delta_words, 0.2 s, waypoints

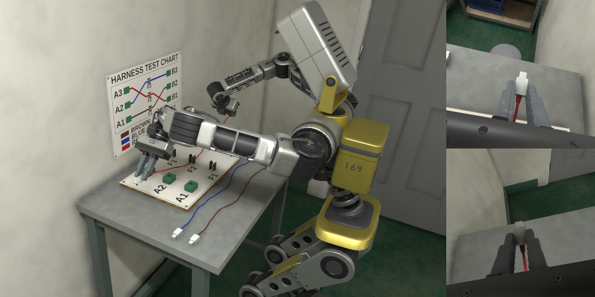R 72 639 1491, 34 69 64, 88 0 -47, 17. L -218 639 962, -33 71 -62, -88 0 47, 17. Base. Camera 746, 3 48 88, 100 -6 0

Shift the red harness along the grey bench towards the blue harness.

R right 56 up 4 near 61 cw 14 close 9 L left 62 up 4 away 35 cw 14 close 9 B500500500
